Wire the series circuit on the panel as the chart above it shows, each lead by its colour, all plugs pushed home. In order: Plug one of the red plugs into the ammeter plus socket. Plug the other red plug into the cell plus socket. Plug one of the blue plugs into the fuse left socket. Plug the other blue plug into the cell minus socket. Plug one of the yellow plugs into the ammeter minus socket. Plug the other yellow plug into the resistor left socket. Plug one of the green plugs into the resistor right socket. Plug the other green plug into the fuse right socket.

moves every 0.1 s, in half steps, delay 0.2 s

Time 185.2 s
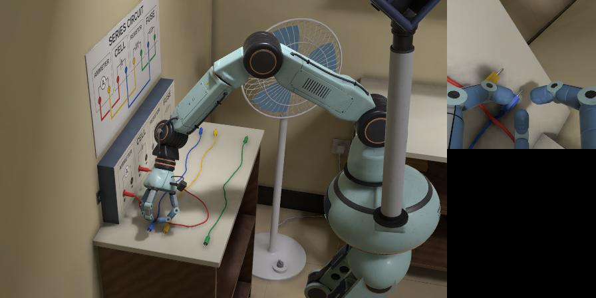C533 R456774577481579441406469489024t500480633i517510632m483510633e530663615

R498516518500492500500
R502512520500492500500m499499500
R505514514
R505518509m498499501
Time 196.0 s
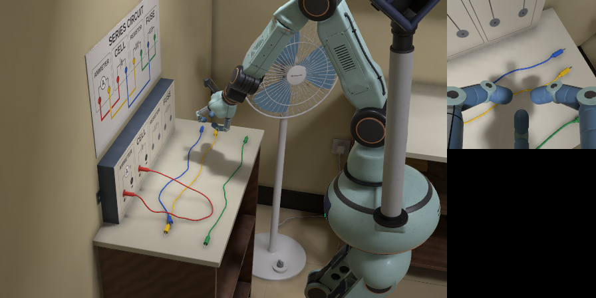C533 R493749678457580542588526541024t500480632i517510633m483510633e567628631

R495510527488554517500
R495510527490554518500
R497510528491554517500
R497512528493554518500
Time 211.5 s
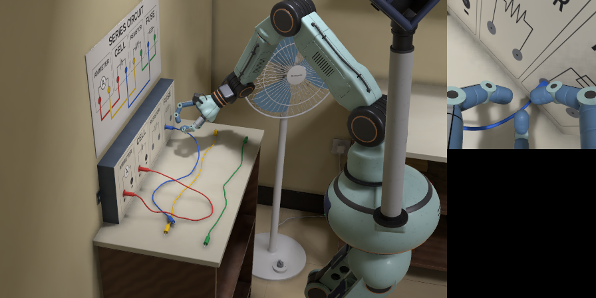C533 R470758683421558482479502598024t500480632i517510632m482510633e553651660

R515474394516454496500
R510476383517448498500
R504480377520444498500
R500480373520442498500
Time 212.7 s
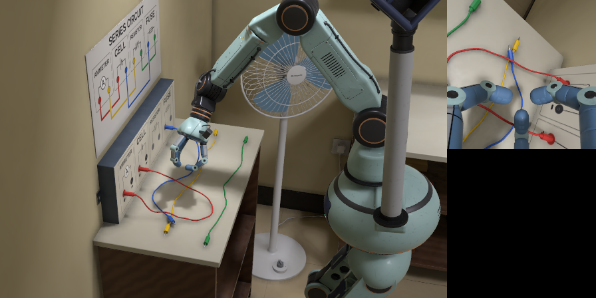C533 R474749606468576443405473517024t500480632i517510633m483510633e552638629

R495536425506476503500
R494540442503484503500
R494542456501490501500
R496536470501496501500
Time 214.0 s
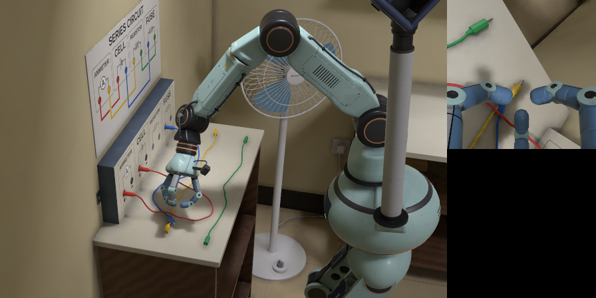C533 R473764582486580441406470482024t500480632i517510633m483510633e539650618

R501514507504470499500
R501514507503470500500
R501514507503472500500
R500510506503476500500
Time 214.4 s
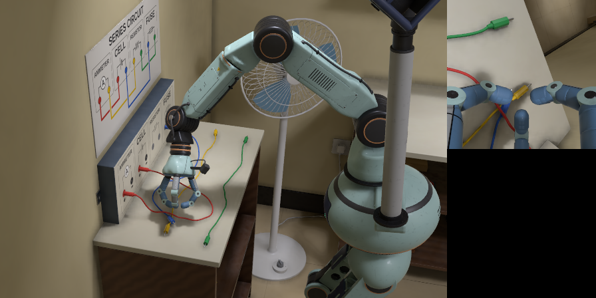C533 R473766583497581441412471464024t500480632i517510633m483510633e536654618

R501508504503478500500
R503508503503482500500
R500506503503488500500
R499504501500494500500
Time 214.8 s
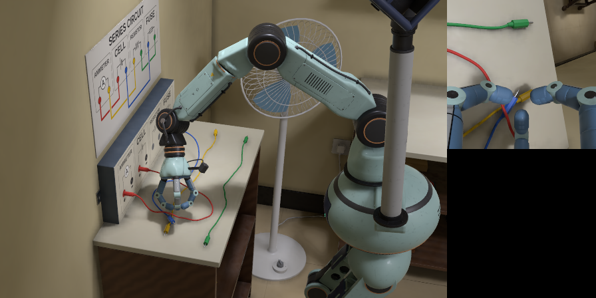C533 R474769585509582444421472445024t500480632i517510633m483510633e532659618

R500502500500498500500
hold
hold
R490512484500494500500
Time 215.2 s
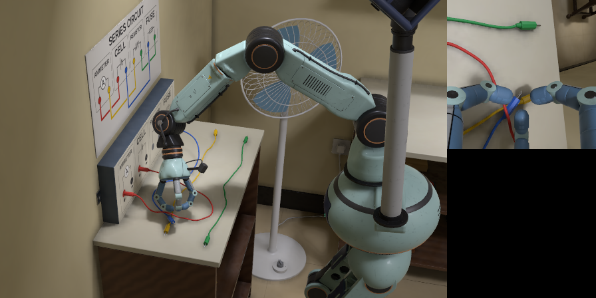C533 R474770585512583445424472442024t500480632i517510633m483510633e531660618

R479524473500490500500
R478530483500492500500
R483528500
R491524508
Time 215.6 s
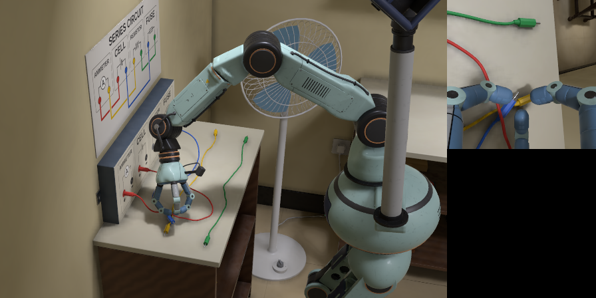C533 R472772582514583446426472438024t500480632i517510633m483510633e529664616

R497522508
R497518506
R497514503
R499508501
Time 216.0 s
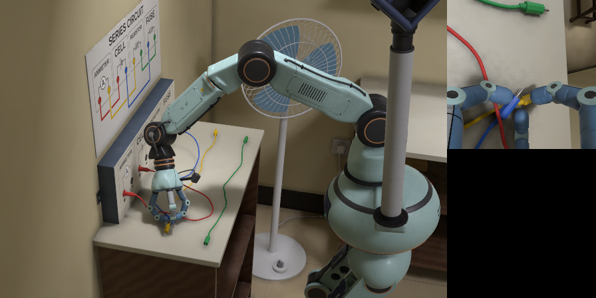C533 R470778583515583446427472437024t500480632i517510633m483510633e526670616

hold
hold
Rt500500501
Rt500505501i496497500m504497500
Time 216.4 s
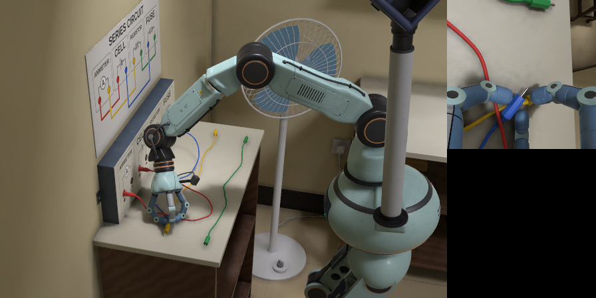C533 R469780583515583446427472437024t500480632i517510633m483510633e525671617

hold
Rt500505500i496497500m504497500
Rt500505500i496497500m505497500
Rt500499499i496498500m500500499
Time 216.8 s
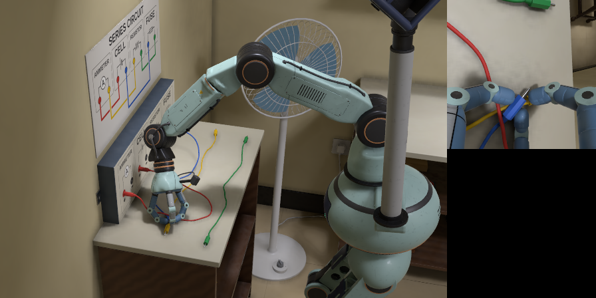C533 R469780583515583446427472437017t500484633i514508633m485509633e525671617

Ri495498500
Rt500503498i497499498m504497497
Rt500506497i496497496m507495496
Rt500506498m507496497
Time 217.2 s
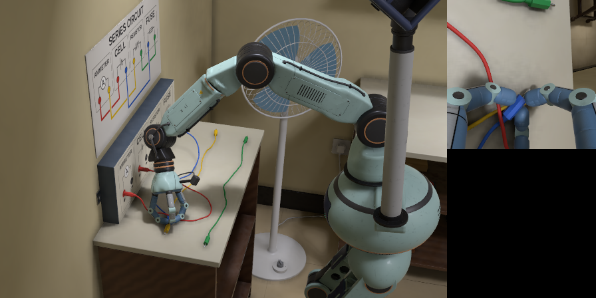C533 R469780583515583446427472437013t500484633i510506633m486508633e525671617

R501492499
R502482496
R504476493
R504476493t500505497
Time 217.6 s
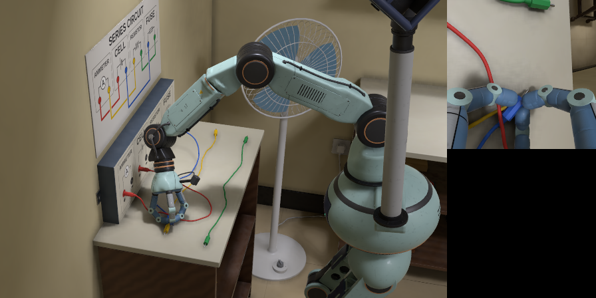C533 R469779583515583446427472438009t500486633i508505631m489508632e526670617

R502482496
R500494497i497498498m505495496
hold
Rm506495496
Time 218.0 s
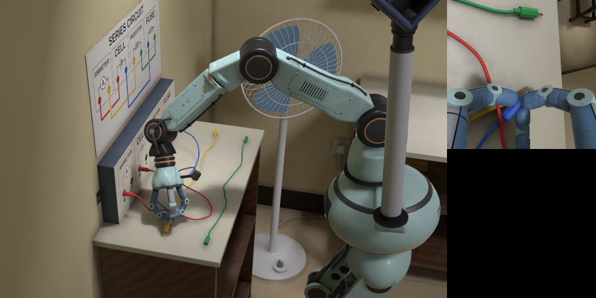C533 R470774582514583446427472438008t500486633i508505631m489508632e527667616

R501500499
R506500483500502500500
R512498466t500506497i496498498
R524496455500506500500
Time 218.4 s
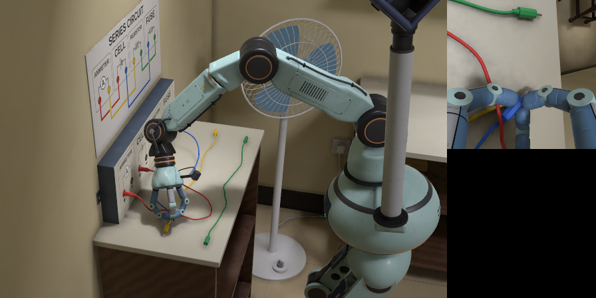C533 R470774581515583446427472437008t500486633i508505630m489508633e527667616

R534498451500512500500m506495495
R542500457500516500500t500506496i496497497m507494495
R543504464500518500500
R533512471500514500500
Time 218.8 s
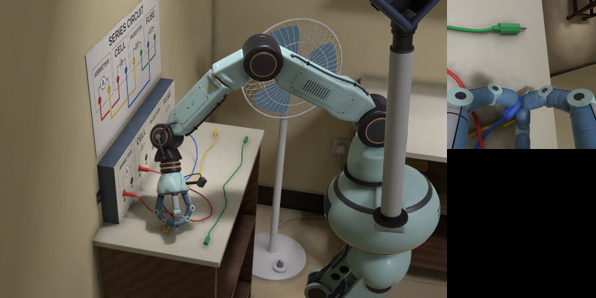C533 R476774571511583445423472443008t500487633i508505631m489508633e531660610

R519522476500508500500
R507526485
R502522493t500505497i497498498m505495496
R501512499t500502499i499499499m502498499
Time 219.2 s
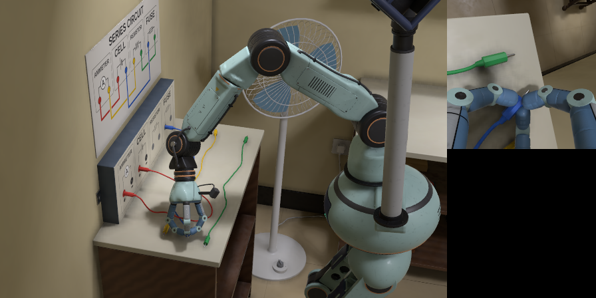C533 R482777565506583444418472450008t500487633i508505631m489508633e533658608

Rt500499500i501501500m499501500
R500500500t500497500i503502500m497502500
Rt500495500i505503500m495502500
Rt500494499i507504501m494502499
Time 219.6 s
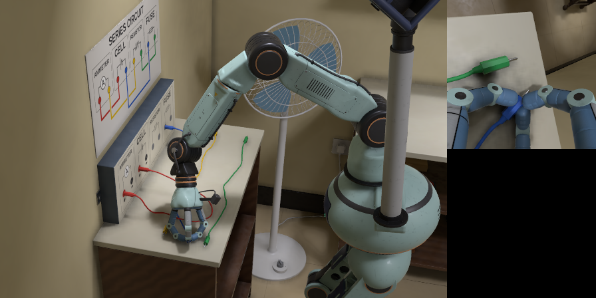C533 R482780564506583444418472450009t500486633i508505631m489509633e531660607

Rt500496499i506503501m496501499
Rm498500500
R500498500i502501501
R500490503
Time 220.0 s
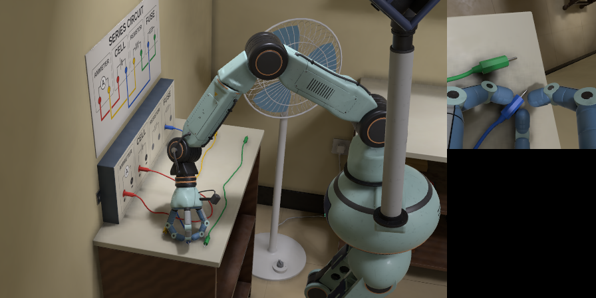C533 R482780564506583444418472450022t500480633i515509631m484511632e531660607

R500482506i501500501
R500480514497500500500
R501486521493500498500t500501500
R504492524490500498500
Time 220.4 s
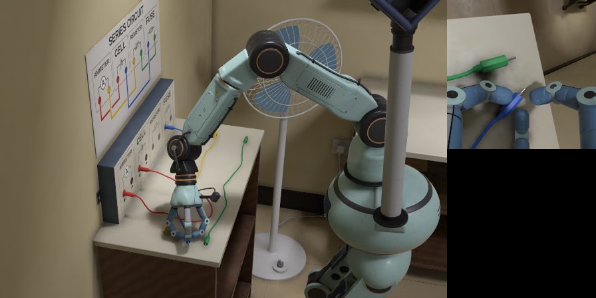C533 R482778565506583444418472450024t500479632i516510632m483510633e532658608

R504498521492500500500
R501500513494500500500
hold
hold
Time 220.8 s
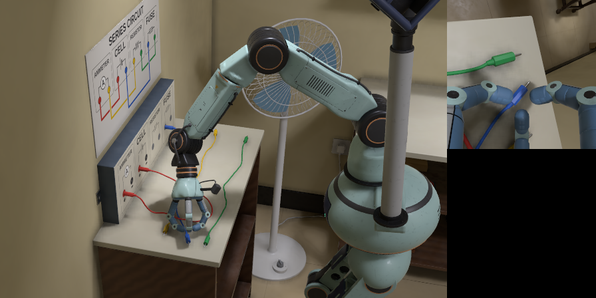C533 R483775570506579439418469452023t500480632i517510633m483510633e532658612

hold
R494512500500502500500
R489522500500504500500
R492522500
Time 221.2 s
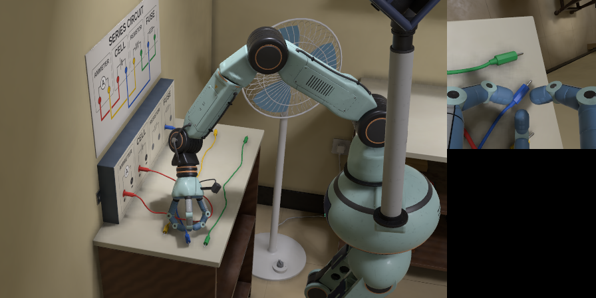C533 R483775570506579439418469452023t500480632i517510633m483510633e532658613

R497520500
hold
hold
Rt500499501m499499500
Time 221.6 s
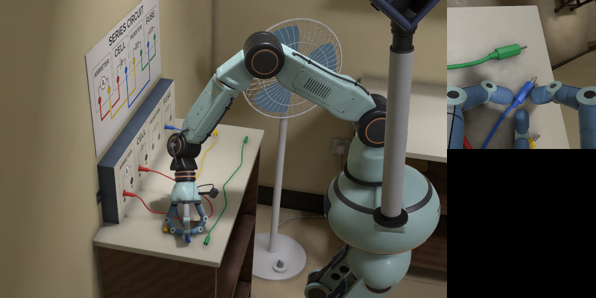C533 R481780570505579438417469453023t500481632i517510633m483511633e530662612

hold
R501506499500500500500t500504501i496498500m503496500
hold
Rt500505500i496497500m504497500
Rt500504500i496497500m504497500
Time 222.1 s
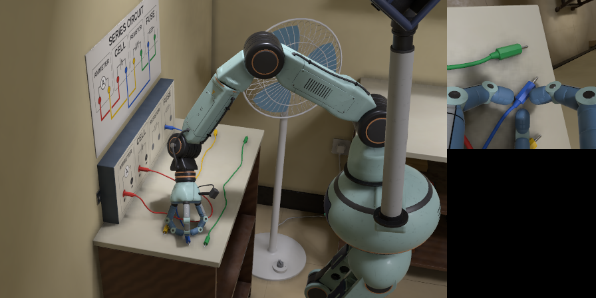C533 R481780570505579439417470453017t500484633i514508633m486509633e530662612

Rt500504500i496497500m504497500
Rt500504500i495498500m504497500
Rt500499500i499500500m504497500
Rt500501499i497499498m501498499
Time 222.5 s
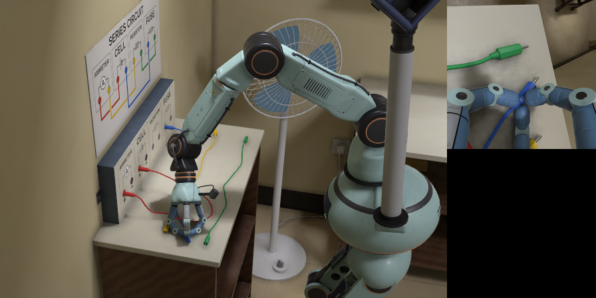C533 R481780570505579439417469453009t500488633i511506633m490507633e530662612

Rt500503498i495497496m504497496
hold
R501500499t500503498
R501492499t500503498i497498499
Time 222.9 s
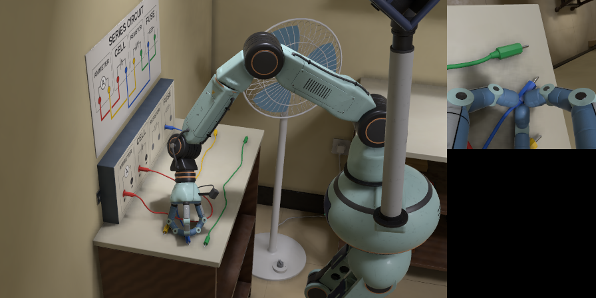C533 R481780570505579439417469453007t500488633i510506632m491506633e530662612

R499482499t500504498m505496497
R500474500m504496497
R500472500t500504498
R500472500i497499498m504497497
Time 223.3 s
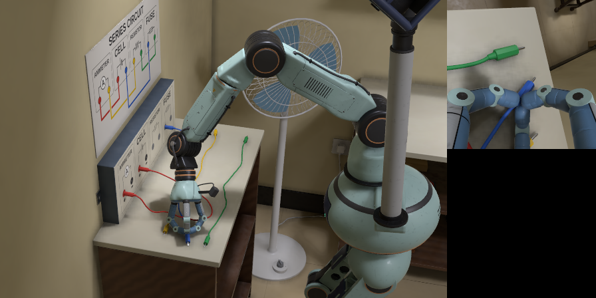C533 R481778570505579439417469453004t500489632i508504631m492506632e531661612

R500472500t500502499i499500500m502498498
R500482500i498499500m503497498
Ri499500500m502498498
Rm503497498
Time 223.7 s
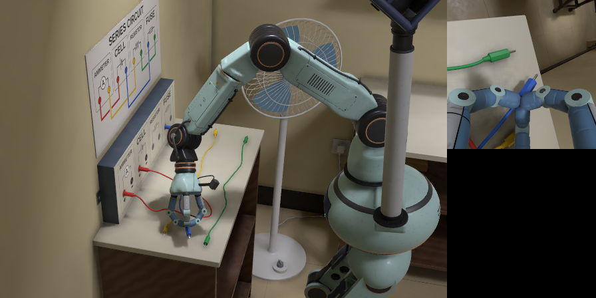C533 R481772570505579439417469453002t500490632i506503630m492506632e534656613

Rt500503498i498499499m504497497
R503500500t500504498i496498498m505496496
R523494498500498500500t500505497i495497497m507495495
R545488495
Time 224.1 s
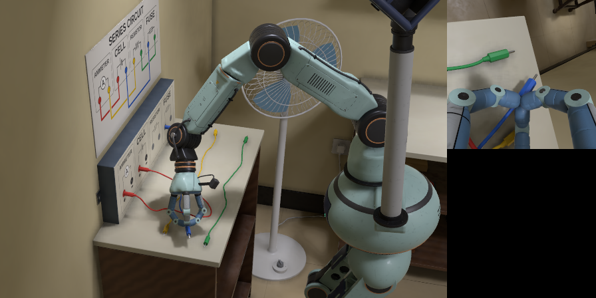C533 R481771570505579439417469453002t500490632i506503631m492506632e534656613

R564484497500496500500t500506497
R578480500i495498497
R590480508500496500500
R603480515
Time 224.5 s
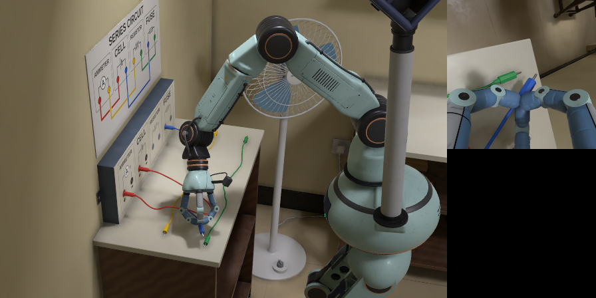C533 R492769570506579439418469452001t500490632i506503630m492506633e538650612

R608482529500500497500t500506496i494497496m508494494
R602484546500508497500t500507495i493496495m509493492
R566482575499524499500t500508494i492495494m511492491
R523478600496540498500
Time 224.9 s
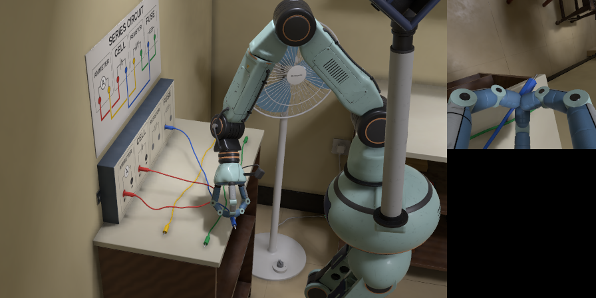C533 R515765574506579439418469452001t500491633i505503631m492506633e549639614

R479478608496550498500
R448480602497554500500
R434482593497554503500
R430486589496554504500
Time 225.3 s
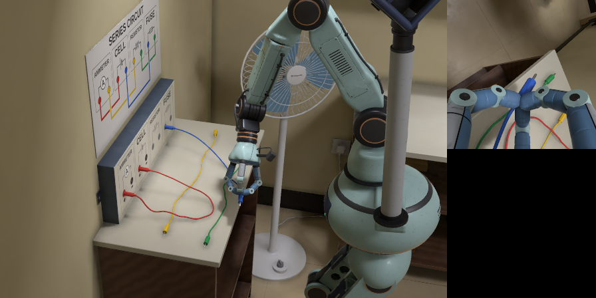C533 R517760596486577438407468481001t500490633i505503631m492506633e558632625

R435490579497554508500
R438492571500556511500
R445494558502556514500
R448498550505554517500
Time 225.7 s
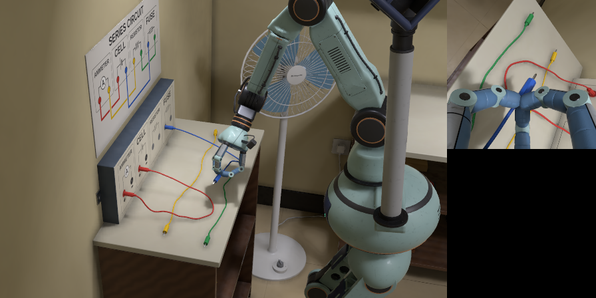C533 R500757616455573449410463525001t500490633i505503631m492506633e561632633

R454502541509554519500
R458504534512554519500
R464506529515552516500
R467508523518552516500
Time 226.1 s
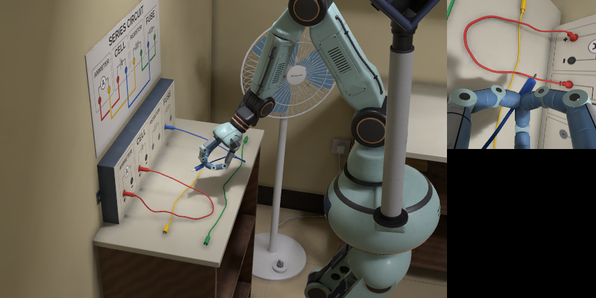C533 R490756625433569472429452552001t500491633i505503631m492506633e561632632

R466510522522552515500
R466512519527550511500
R461512517525548506500
R457512516524546505500
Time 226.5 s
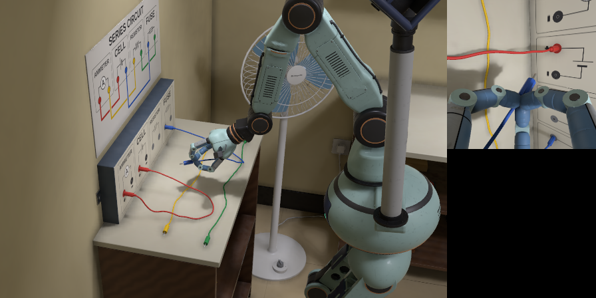C533 R482758632422562509458438566001t500491633i505503631m492506633e555635625

R454512516523542503500
R450512514520536500500
R446512513516528499500
R445514511510522499500
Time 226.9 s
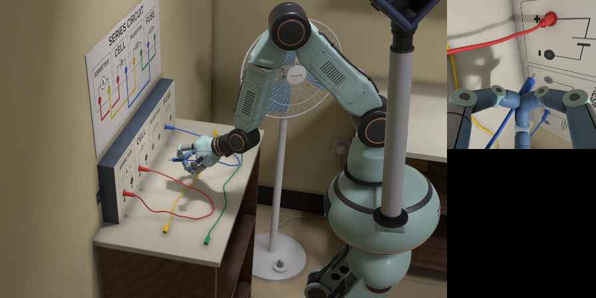C533 R473760637429556543481426565000t500491632i505503631m493506633e546642614

R450512509507514499500
R460508508
R477504505501502501500t500507495i493496495m509493492
Rt500506496i494497496m508494493
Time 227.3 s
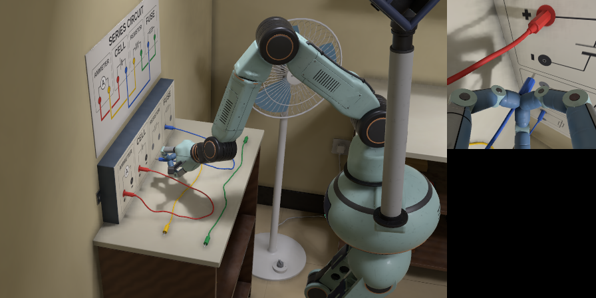C533 R462763640436553556489422561000t500491632i505503631m493506633e538650610

Rm508494494
hold
R499500499t500507495i493497495m509493492
R494500500503500503500t500508495i492496495m510493492
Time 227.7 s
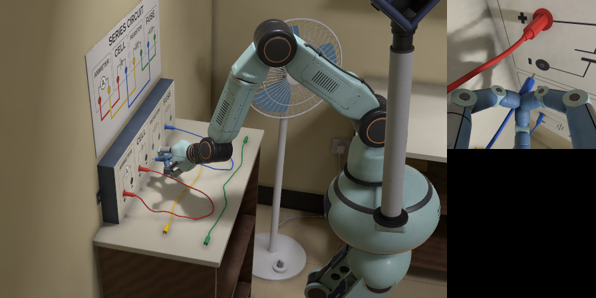C533 R460763640437553557490422561000t500491632i505503631m493506633e537652610

R490500498505498509500i492496494
R489500497505498511500m510493491
R489498497504498510500m511492491
R489500500503498506500
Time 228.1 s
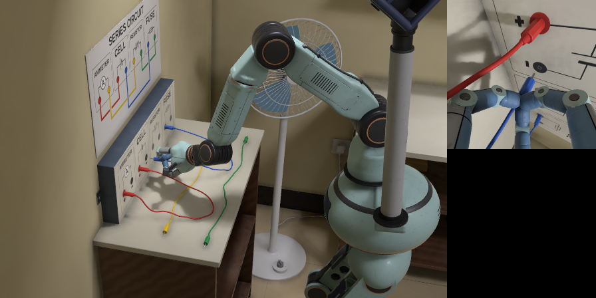C533 R459763640434548558493420559000t500491633i505503631m493506633e536653610

R490502501
R491502505
R493500507
R494500506
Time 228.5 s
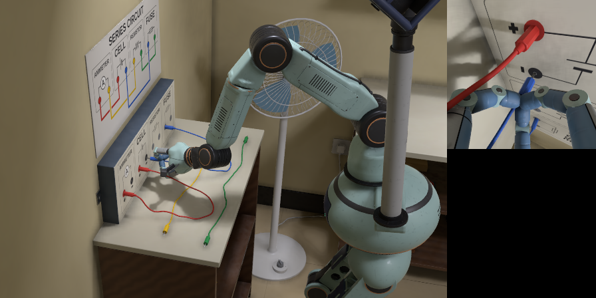C533 R456763640432545558495419558000t500491633i505503631m493506633e534656609

R493500501
R492500500t500509494i490495493m512492490
R490500501t500510493i489494491m513491488
Rt500511492i488493490m515490487
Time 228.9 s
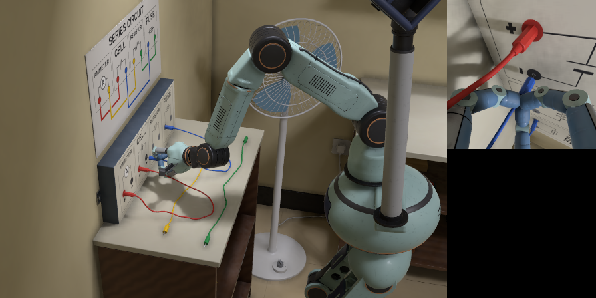C533 R455763641432545558495419558000t500491633i505503631m493506633e534656610

hold
hold
R491500503t500513490i486492487m517489484
R487500504t500514490i485492487
R484500504
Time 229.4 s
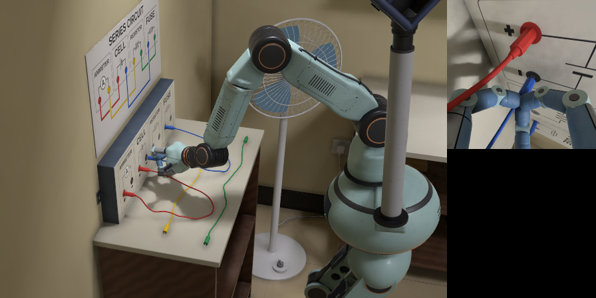C533 R454763641432545558495419558000t500491633i505503631m493506633e534656610

R482500504
R480502505
R480504505
R482502504
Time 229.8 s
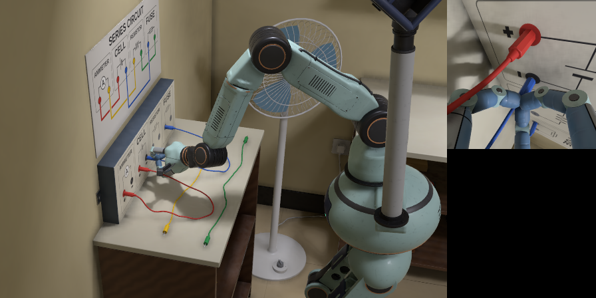C533 R453763641432545558495419558000t500491633i505503631m492506633e533657610

R480502505
hold
hold
R487500504
R491500503
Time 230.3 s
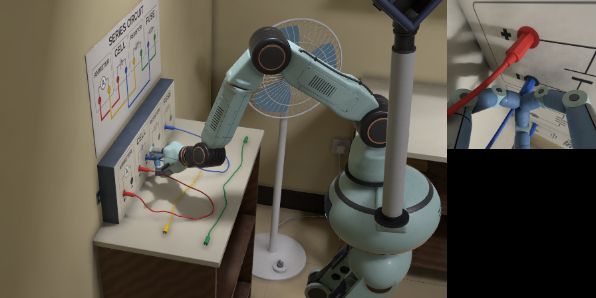C533 R453763641432545558495419558000t500491632i505503630m492506633e533657610

hold
hold
R494500503
R497500503t500513490
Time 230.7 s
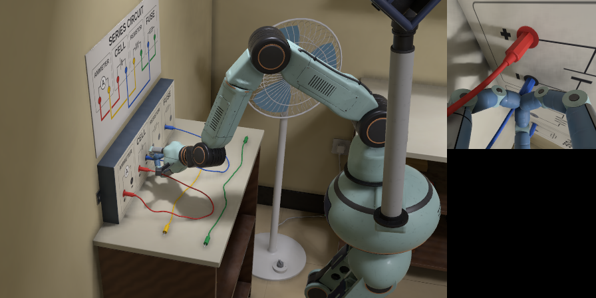C533 R453763641432545558495419558000t500491633i505503631m492506633e533657610

R500500500t500508493i491495492m512492489
R503500500t500497498i503502499m500499496
R506500500t500490500i511506502m492504499
R510500499t500489501i512507502m490505500
